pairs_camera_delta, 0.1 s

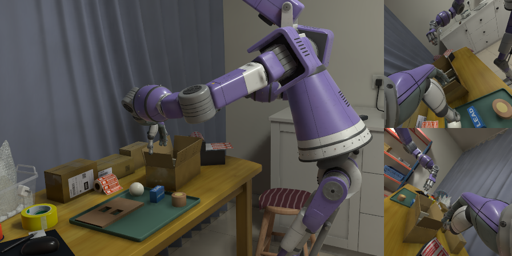R 74 -55 2139, -43 89 -14, -66 -42 -62, 0, tips 15 42 123, 24 50 125, 6 50 125, -10 41 60. L -126 67 1766, 4 95 30, -40 29 -87, 79, tips 15 0 124, 23 -94 125, 6 -94 125, -10 -40 67. Base. Camera 682, -3 -97 -24

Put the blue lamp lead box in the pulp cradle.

R: position x=+0 y=+1 z=+0 rotation rx=+0.0 ry=+0.0 rz=-0.1 thumb thumb_x=+0 thumb_y=+2 thumb_z=+0 index index_x=-1 index_y=-1 index_z=-1 middle middle_x=+0 middle_y=-1 middle_z=-1 ring ring_x=+0 ring_y=+0 ring_z=+0 | L: position x=-4 y=+41 z=-12 rotation rx=+2.2 ry=-0.6 rz=+0.1 grip=-1 thumb thumb_x=+0 thumb_y=+0 thumb_z=+0 index index_x=+0 index_y=+0 index_z=+0 middle middle_x=+0 middle_y=+1 middle_z=+0 ring ring_x=+0 ring_y=+0 ring_z=+0
